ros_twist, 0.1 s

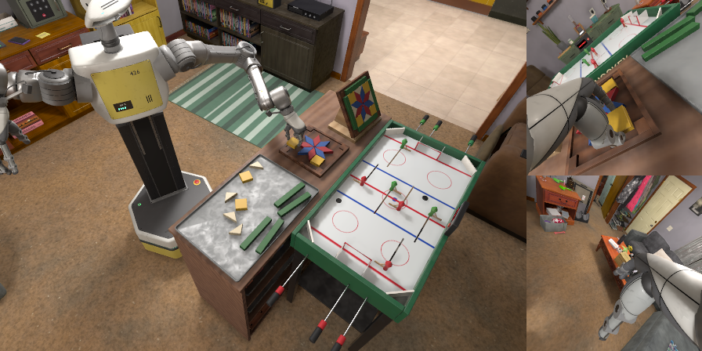R 376 -367 437, -1 0 -100, 91 -42 0, 104, tips 9 -10 133, 25 112 135, 7 113 135, -11 113 131. L 394 619 61, 0 0 -100, -92 -38 0, 30, tips 13 -18 134, 16 -80 136, 7 -48 70, -11 -46 61. Base. Camera 1293 -21 1129, -56 30 -77, 46 89 0

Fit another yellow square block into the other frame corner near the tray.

right_twist: {linear: {x: 0.000, y: 0.000, z: 0.000}, angular: {x: 0.00, y: 0.00, z: 0.00}}
right_gripper: {position: 0.104}
right_thumb: {thumb_x: 0.000, thumb_y: 0.000, thumb_z: 0.000}
right_index: {index_x: 0.000, index_y: 0.000, index_z: 0.000}
right_middle: {middle_x: 0.000, middle_y: 0.000, middle_z: 0.000}
right_ring: {ring_x: 0.000, ring_y: 0.000, ring_z: 0.000}
left_twist: {linear: {x: -0.006, y: 0.001, z: -0.001}, angular: {x: 0.00, y: 0.00, z: 0.00}}
left_gripper: {position: 0.014}
left_thumb: {thumb_x: 0.000, thumb_y: 0.000, thumb_z: 0.000}
left_index: {index_x: 0.000, index_y: 0.000, index_z: 0.000}
left_middle: {middle_x: 0.000, middle_y: 0.000, middle_z: 0.000}
left_ring: {ring_x: 0.000, ring_y: 0.000, ring_z: 0.000}
cmd_vel: {linear: {x: 0.000, y: 0.000}, angular: {z: 0.00}}
